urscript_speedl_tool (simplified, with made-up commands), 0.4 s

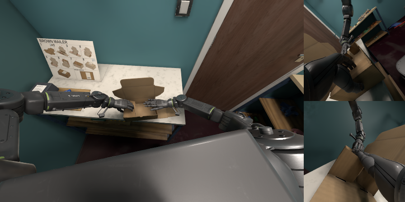R 13 652 307, -59 80 -12, -81 -58 8, 25, tips 48 87 62, 23 121 81, 3 129 85, -15 119 86, -34 104 71. L -161 611 284, 20 98 3, -97 20 -13, 48, tips 13 -10 104, 18 -69 105, 3 -72 105, -10 -69 102, -23 -70 92. Base. Camera 669, 0 86 51, 100 0 0

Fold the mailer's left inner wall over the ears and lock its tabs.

right: speedl(in_tool([0.000, 0.000, 0.000, 0.00, 0.00, 0.00]), a=5)
right: rq_move(168)
right: set_thumb([-0.003, 0.002, 0.000])
right: set_index([0.000, 0.000, 0.000])
right: set_middle([0.000, 0.000, 0.000])
right: set_ring([0.000, 0.000, 0.000])
right: set_little([0.000, 0.000, 0.000])
left: speedl(in_tool([-0.002, 0.009, 0.023, -0.17, 0.02, 0.02]), a=5)
left: rq_move(121)
left: set_thumb([0.000, -0.012, 0.000])
left: set_index([0.000, 0.006, 0.000])
left: set_middle([0.000, 0.004, 0.000])
left: set_ring([-0.001, 0.004, 0.000])
left: set_little([0.000, 0.004, 0.000])
set_base([0.000, 0.000, 0.000])
